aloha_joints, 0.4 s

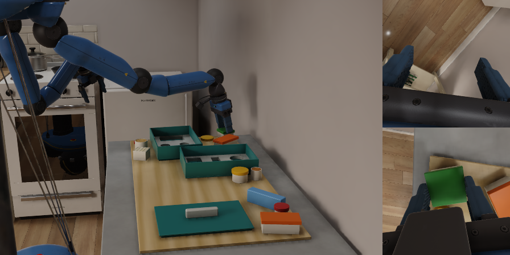R joints 13 51 42 0 -80 -2, 742 -372 57, 24 -5 -97, -21 -98 0, 55. L joints 11 8 125 0 -113 -98, 497 299 118, 35 7 -93, 93 4 35, 94. Torso joints 643. Base. Camera -576 -1782 627, 60 75 -28, 78 -63 -1
[0.197, 0.146, 2.190, -0.002, -1.968, -1.718, 1.00, 0.233, 0.897, 0.741, 0.006, -1.393, -0.027, 0.59, 0.643, 0.000, 0.000, 0.000]

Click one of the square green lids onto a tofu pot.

[0.197, 0.146, 2.190, -0.002, -1.968, -1.718, 1.00, 0.233, 0.897, 0.742, 0.006, -1.398, -0.027, 0.73, 0.643, 0.000, 0.000, 0.000]
